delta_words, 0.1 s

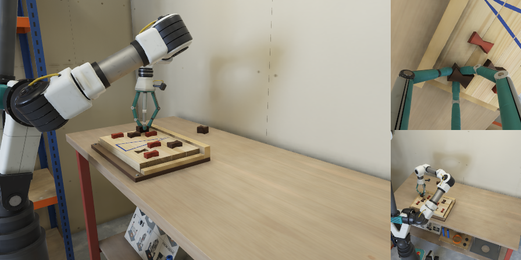R -215 298 1183, -7 100 -6, -80 -9 -59, 17, tips 0 -14 199, 13 8 199, -14 8 199. Base. Camera 1215, -1 26 97, 100 2 0

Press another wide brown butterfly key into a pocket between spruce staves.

R down 1 close 15t500511497i486492494m515492494 B500500500
